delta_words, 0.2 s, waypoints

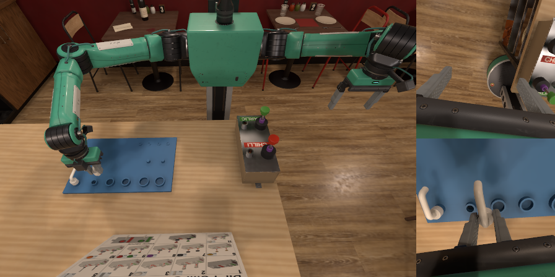R -440 663 365, 0 100 -1, 99 0 13, 24. L 466 440 483, 0 100 0, -100 0 0, 110. Base. Camera 758, -1 79 62, 100 1 0

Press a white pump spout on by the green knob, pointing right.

R right 50 up 20 away 20 ccw 8 close 24 L right 1 tipaway 0 B500500500
